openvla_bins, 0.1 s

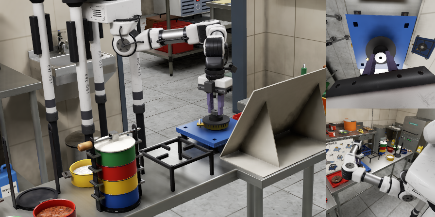R 182 7 1884, 5 94 33, 78 17 -60, 29. Camera 760, -5 -94 -34

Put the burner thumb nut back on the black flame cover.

128 129 128 128 135 131 1
